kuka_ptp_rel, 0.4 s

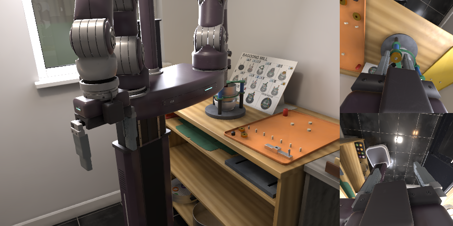R joints 43 -2 33 113 0 36 -43, 272 -390 300, 0 0 -100, 0 -100 0, 94. L joints 120 20 35 105 1 18 146, -107 476 192, -1 2 -100, -100 5 1, 38. Torso joints 873. Base. Camera 727 -634 572, -69 63 -36, 69 73 -5

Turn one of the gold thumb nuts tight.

L: PTP_REL {A1 0.04, A2 -0.07, A3 0.03, A4 0.07, A5 0.17, A6 -0.07, A7 -0.07}
L: GRIP(0.1)
